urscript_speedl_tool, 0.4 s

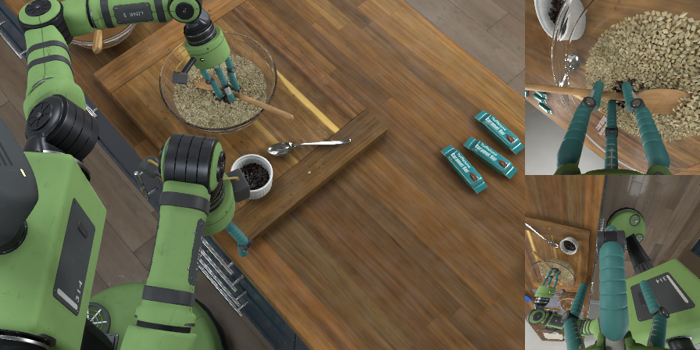R -102 918 350, 0 100 0, -8 0 -100, 102. L -110 1229 798, 31 89 -34, -93 35 9, 33. Camera 1336, -3 90 43, 100 3 0

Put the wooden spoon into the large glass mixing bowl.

speedl(in_tool([0.000, 0.000, 0.000, 0.00, 0.00, 0.00]), a=5) # right
rq_move(0) # right
speedl(in_tool([0.025, -0.024, -0.091, 0.01, -0.01, -0.02]), a=5) # left
rq_move(127) # left
